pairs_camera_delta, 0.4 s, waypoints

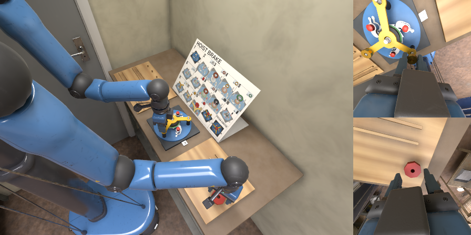R 156 277 695, 1 59 80, 80 47 -36, 60. L -58 38 829, 1 59 81, -15 80 -58, 27. Base. Camera 790, -1 -60 -80

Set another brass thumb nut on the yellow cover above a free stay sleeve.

L: position x=+1 y=+3 z=+2 rotation rx=-0.1 ry=+0.1 rz=+0.0 grip=-10 | base forward=+0 left=+0 turn_left=+0.0
